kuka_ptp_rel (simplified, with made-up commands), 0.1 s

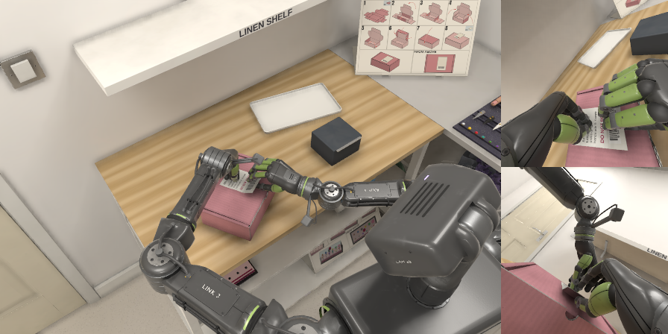R joints 50 27 -75 95 -46 -23 100, 567 69 878, 63 54 -55, 41 37 83, 16, tips 16 30 125, 21 61 126, 4 61 125, -13 62 122, -27 64 109. L joints 84 33 -87 79 73 -53 28, 616 110 867, -3 -7 -100, -91 41 0, 0, tips 14 -43 123, 20 -50 125, 5 -48 124, -12 -50 122, -28 -53 109. Torso joints 342. Base. Camera -135 352 1846, 60 -23 -77, -42 -90 -6

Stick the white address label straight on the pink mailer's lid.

R: PTP_REL {A1 -0.20, A2 0.39, A3 -0.01, A4 0.61, A5 0.04, A6 -0.20, A7 -0.14}
R: GRIP(14.7)
L: PTP_REL {A1 0.02, A2 0.04, A3 -0.01, A4 0.12, A5 -0.05, A6 -0.02, A7 0.09}
L: GRIP(0.1)
